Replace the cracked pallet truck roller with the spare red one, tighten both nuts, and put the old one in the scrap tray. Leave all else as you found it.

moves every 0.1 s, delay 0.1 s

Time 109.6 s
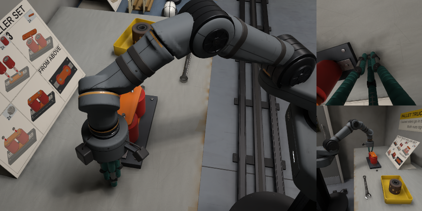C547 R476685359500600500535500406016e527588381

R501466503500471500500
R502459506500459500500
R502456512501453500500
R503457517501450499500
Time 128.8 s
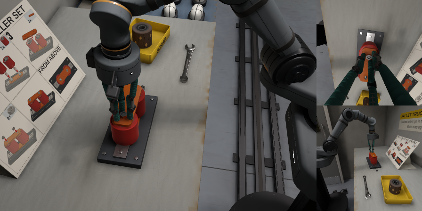C547 R482660390500600500450500413024e539571399

R500500500500442500500
R500500500500442500500
R500500500500442500500
R500500500500442500500e501504503
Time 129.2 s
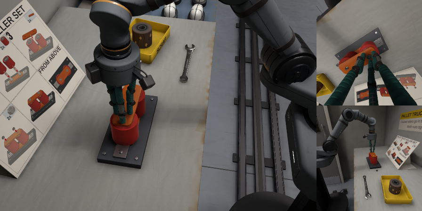C547 R482660390500600500526500403024e539572400

R500500500500442501500
R500500501500442500500
R500500500500443500500
R500500499500443500500
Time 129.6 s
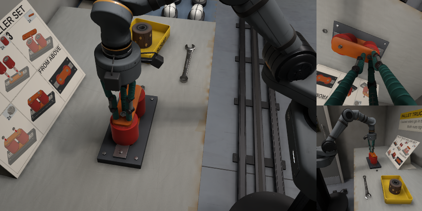C547 R482660390500600500591500460024e539573400

R500500500500442500500
R500500500500442500500
R500500500500442501500
R500500500500446501486
